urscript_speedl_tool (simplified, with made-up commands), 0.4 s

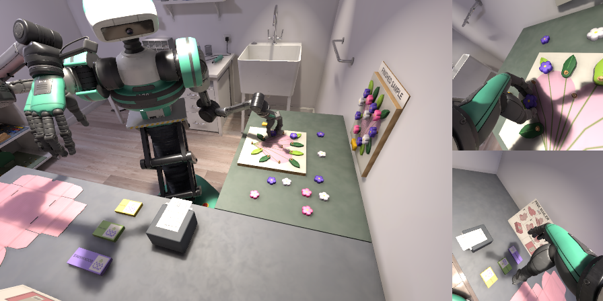R -380 277 408, 0 100 0, 19 0 -98, 96, tips 15 -12 123, 21 106 124, 4 106 125, -13 107 122, -28 104 102. L 193 624 851, -1 100 -1, -80 -2 -60, 34, tips 15 -22 125, 24 -70 126, 6 -71 125, -10 -43 56, -22 -42 51. Base. Camera 667, -4 65 76, 100 7 0

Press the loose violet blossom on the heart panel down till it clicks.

right: speedl(in_tool([0.000, 0.000, 0.000, 0.00, 0.00, 0.00]), a=5)
right: rq_move(0)
right: set_thumb([0.000, 0.000, 0.000])
right: set_index([0.000, 0.000, 0.000])
right: set_middle([0.000, 0.000, 0.000])
right: set_ring([0.000, 0.000, 0.000])
right: set_little([0.000, 0.000, 0.000])
left: speedl(in_tool([-0.001, 0.002, -0.046, 0.00, 0.00, 0.00]), a=5)
left: rq_move(223)
left: set_thumb([0.000, -0.032, 0.000])
left: set_index([0.000, 0.032, 0.000])
left: set_middle([0.000, 0.029, 0.000])
left: set_ring([0.000, 0.008, 0.025])
left: set_little([0.002, 0.007, 0.023])
set_base([0.000, 0.000, 0.000])
